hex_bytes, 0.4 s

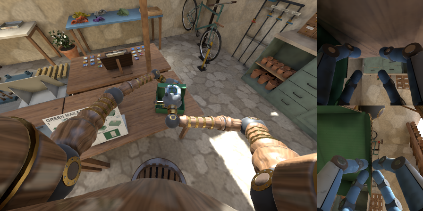R 99 576 541, 8 11 99, 71 -70 2, 18, tips 0 -19 178, 18 1 177, 1 18 178, -17 -1 177. L 180 775 691, 74 67 -9, -39 53 75, 60, tips 0 40 179, 39 0 179, 0 -40 178, -39 0 179. Base. Camera 1626, 0 83 56, 100 0 0

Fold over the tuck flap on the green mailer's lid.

88F89E6BB9F25F47F6D238007C780A85D7FD80F7F785A8097AD80180E800800800800800800B19800800800800800800800800800800800800800800800
